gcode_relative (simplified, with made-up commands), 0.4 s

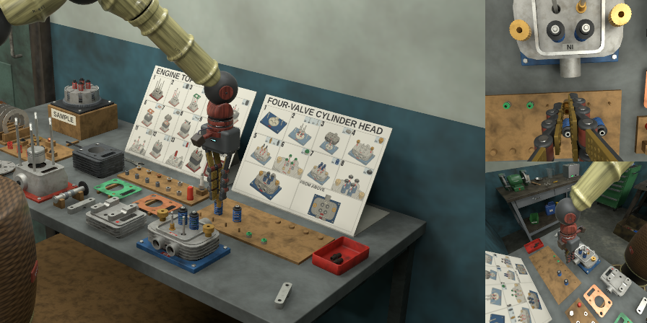R 634 204 120, 0 1 -100, -75 66 0, 7. Base. Camera 596 -1530 929, 5 92 -38, 100 -4 3

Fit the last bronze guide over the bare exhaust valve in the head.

G91 G1 X-44.8 Y-58.1 Z35.6 A0.0 B0.0 C0.0 S0.0
